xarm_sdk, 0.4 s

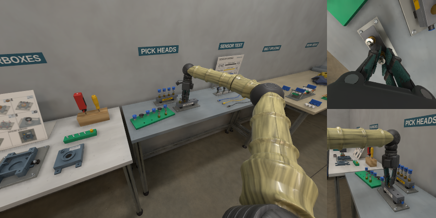R 801 -634 949, 1 0 -100, 59 -80 0, 14. Camera 128 -45 1423, 72 -41 -55, -50 -87 0
arm.set_servo_cartesian([801.4, -633.7, 949.0, 179.9, -0.5, 36.4])
arm.set_gripper_position(108)

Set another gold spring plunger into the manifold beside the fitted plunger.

arm.set_servo_cartesian([801.4, -633.2, 949.1, 180.0, -0.5, 36.4])
arm.set_gripper_position(224)
